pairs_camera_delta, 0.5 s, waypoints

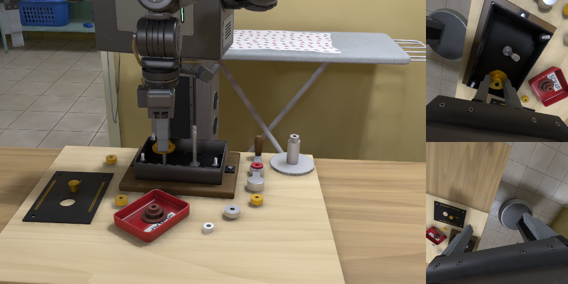R -419 -227 1007, 0 90 44, -48 -39 78, 110. L -98 -2 957, -1 89 45, 4 45 -89, 29. Base. Camera 1390, 1 -89 -45

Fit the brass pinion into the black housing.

R: position x=+0 y=+0 z=+1 | L: position x=+0 y=+5 z=+3 rotation rx=+0.2 ry=-0.1 rz=+0.1 grip=-29 | base forward=+0 left=+0 turn_left=+0.0
